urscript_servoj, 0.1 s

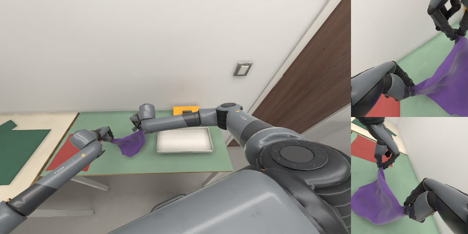R joints 51 34 -75 93 31 -51 52, 585 31 135, -1 0 -100, 86 51 -1, 0, tips 17 35 123, 24 50 125, 6 46 123, -14 43 56. L joints 26 54 -54 101 24 -47 52, 587 213 103, 0 0 -100, -99 17 0, 0, tips 16 -38 125, 24 -54 126, 6 -54 125, -14 -43 56. Torso joints 769. Base. Camera 122 -28 739, 59 -23 -78, -36 -93 0
servoj([0.8949, 0.5888, -1.3086, 1.6192, 0.5342, -0.8859, 0.9054]) # right
rq_move(255) # right
set_thumb([0.017, 0.035, 0.123]) # right
set_index([0.024, 0.050, 0.125]) # right
set_middle([0.006, 0.046, 0.123]) # right
set_ring([-0.014, 0.043, 0.056]) # right
servoj([0.4472, 0.9484, -0.9448, 1.7564, 0.4230, -0.8221, 0.9069]) # left
rq_move(255) # left
set_thumb([0.016, -0.038, 0.125]) # left
set_index([0.024, -0.054, 0.126]) # left
set_middle([0.006, -0.054, 0.125]) # left
set_ring([-0.014, -0.043, 0.056]) # left
set_torso([0.769])
set_base([0.000, 0.000, 0.0000])

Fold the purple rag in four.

servoj([0.8663, 0.5828, -1.3028, 1.6944, 0.4234, -1.0140, 1.0750]) # right
set_thumb([0.021, 0.064, 0.110]) # right
set_index([0.023, 0.033, 0.117]) # right
set_middle([0.006, 0.036, 0.116]) # right
set_ring([-0.013, 0.043, 0.056]) # right
servoj([0.4373, 1.0352, -0.9199, 1.8627, 0.4832, -0.8376, 0.8771]) # left
set_thumb([0.021, -0.072, 0.108]) # left
set_index([0.022, -0.034, 0.118]) # left
set_middle([0.006, -0.041, 0.116]) # left
set_ring([-0.013, -0.042, 0.057]) # left
set_base([0.000, 0.000, 0.0001])
